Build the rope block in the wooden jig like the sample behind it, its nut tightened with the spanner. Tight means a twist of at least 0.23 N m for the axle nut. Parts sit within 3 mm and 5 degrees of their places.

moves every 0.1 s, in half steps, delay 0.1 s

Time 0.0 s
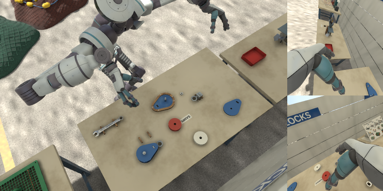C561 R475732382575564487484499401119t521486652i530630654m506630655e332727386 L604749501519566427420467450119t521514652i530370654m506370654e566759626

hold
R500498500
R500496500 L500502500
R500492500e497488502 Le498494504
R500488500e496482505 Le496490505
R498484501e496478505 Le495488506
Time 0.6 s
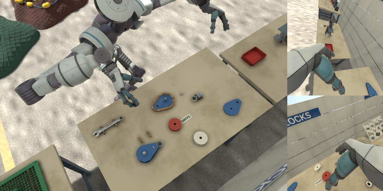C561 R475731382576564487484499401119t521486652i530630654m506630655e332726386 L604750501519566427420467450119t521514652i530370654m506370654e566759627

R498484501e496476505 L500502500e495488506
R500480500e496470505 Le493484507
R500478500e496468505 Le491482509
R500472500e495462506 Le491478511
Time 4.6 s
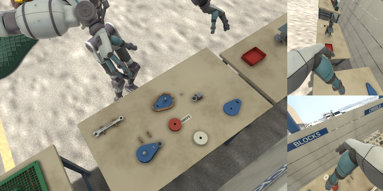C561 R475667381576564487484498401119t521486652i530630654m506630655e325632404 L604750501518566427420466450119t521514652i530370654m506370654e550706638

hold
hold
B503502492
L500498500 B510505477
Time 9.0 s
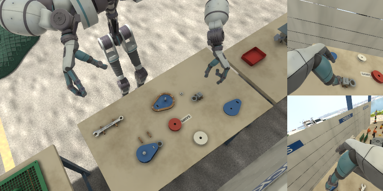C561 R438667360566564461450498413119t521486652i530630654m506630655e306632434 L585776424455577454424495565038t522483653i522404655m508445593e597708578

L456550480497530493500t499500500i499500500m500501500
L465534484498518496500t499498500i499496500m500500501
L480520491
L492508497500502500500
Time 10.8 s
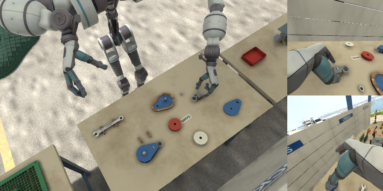C561 R438667360566564461450498413119t521486652i530630654m506630655e306632434 L571798416449579466445500583033t521479653i521406654m508446593e598716563

L487522491
L492512494
L497504498
hold
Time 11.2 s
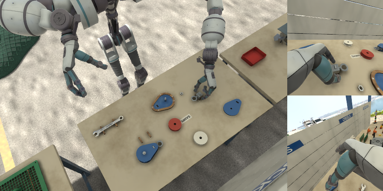C561 R438667360566564461450498413119t521486652i530630654m506630655e306632434 L569801414449579466445500583033t521479653i521406654m508446593e597720560

hold
Lt500498500i500501500
Lt501495500i501505500
Lt501491500i501508500
Lt500489500i501511500
Lt500490500i501511500
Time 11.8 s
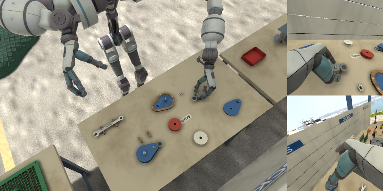C561 R438667360566564461450498413119t521486652i530630654m506630655e306632434 L568801415449579466445500583026t521474653i522410655m508446593e597720561

Lt500499500i500502500
Lt501492497i502510497m500500497
Lt502480494i503520493m500501496
L500498500t503472491i505528490
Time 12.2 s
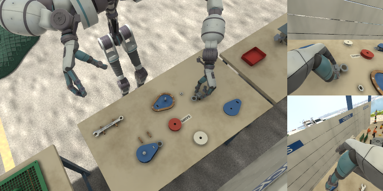C561 R438667360566564461450498413119t521486652i530630654m506630655e306632434 L568801415449579466445500583015t522467653i523417654m508445592e597720560

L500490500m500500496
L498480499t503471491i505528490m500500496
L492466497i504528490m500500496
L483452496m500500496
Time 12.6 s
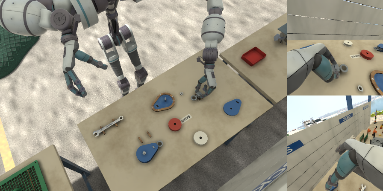C561 R438667360566564461450498413119t521486652i530630654m506630655e306632434 L568800414449579466445500583012t520465652i525420654m509446587e597719561

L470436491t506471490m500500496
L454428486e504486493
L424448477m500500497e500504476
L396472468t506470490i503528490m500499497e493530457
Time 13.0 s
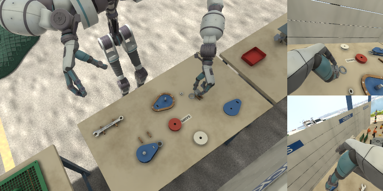C561 R438667360566564461450498413119t521486652i530630654m506630655e306632434 L562787412449579466445500583011t520465652i525421654m509446582e598717561

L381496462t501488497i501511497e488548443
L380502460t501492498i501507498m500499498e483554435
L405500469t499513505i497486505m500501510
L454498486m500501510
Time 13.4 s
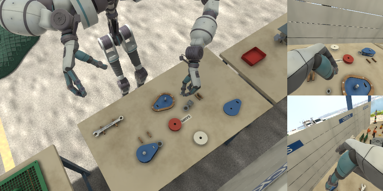C561 R438667360566564461450498413119t521486652i530630654m506630655e306631434 L538784405449579466445500584000t522450649i526435651m509445579e595725550

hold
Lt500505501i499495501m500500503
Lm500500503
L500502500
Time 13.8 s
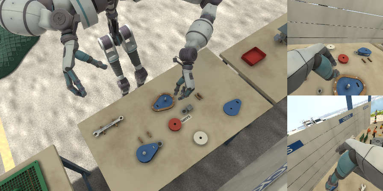C561 R438667360566564461450498413119t521486652i530630654m506630655e306631434 L532784403449579466445500583008t521462653i523422655m509446589e594728546

Lm500500503
L506498499501500498500t500502500i500499500m500499502
L520492499503498495500t500505500i500495500
L539488500507498490500t500508500i499492500
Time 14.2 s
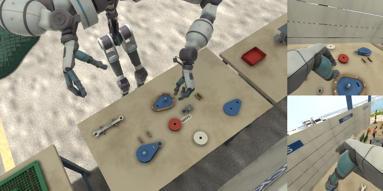C561 R438667360566564461450498413119t521486652i530630654m506630655e306631434 L533784403449579466445500583009t521463653i523421655m509446592e594728546

L559484499511498483500t500510500i499490500
L568486496513496480500t500511500i498489500
L563504489513496480500
L549524488513498485500t500505500e502486475
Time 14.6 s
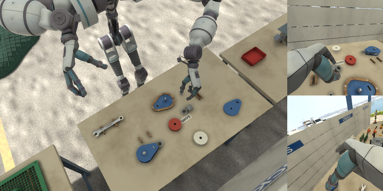C561 R438667360566564461450498413119t521486652i530630654m506630655e306631434 L545781403459586471443500582025t521473653i522410655m509445593e596722545

L528528488507498490500e500496478
L511524491503498495500
hold
hold
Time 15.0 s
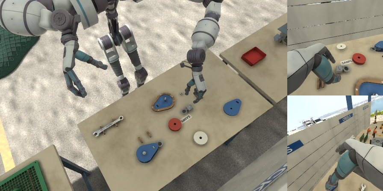C561 R438667360566564461450498413119t521486652i530630654m506630655e306632434 L552787400466591476442499581032t521478653i521406655m509445593e596721541

hold
hold
hold
hold
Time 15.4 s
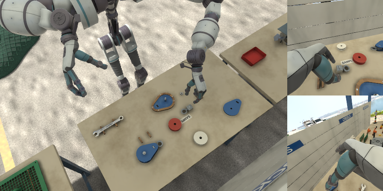C561 R438667360566564461450498413119t521486652i530630654m506630655e306632434 L552787401466591476442500581032t521478653i521406655m509445593e596721541

hold
hold
L503514488500508500500
L506530473500514500500
L506540466500514500500
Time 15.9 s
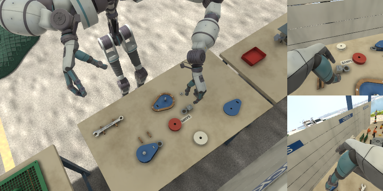C561 R438667361566564461450498413119t521486652i530630654m506630655e306632434 L552788400466591477444500583032t521478653i521406655m509445593e596721540

L505542467499512502500
L498540474499508502500
L493536486500504500500
L488532492500502500500
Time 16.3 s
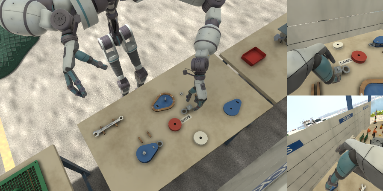C561 R439667360566564461450498413119t521486652i530630654m506630655e306632434 L553797393463591480451499587032t521478653i521406655m509445593e594724534

L489528495e493510488
L494518498
hold
hold
